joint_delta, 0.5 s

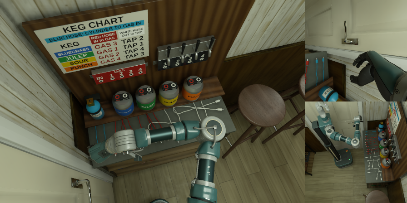R joints 89 46 -81 119 -95 53 131, 504 11 1152, 63 9 -77, -32 93 -15, 32, tips 15 22 124, 24 69 126, 6 70 125, -10 40 66, -22 39 60. Torso joints 789. Base. Camera 215 -93 2057, 37 -21 -91, -49 -87 0

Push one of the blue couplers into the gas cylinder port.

R518354445377450616700493t500504500i500499499m500497499r500500499l500500500 B500500500
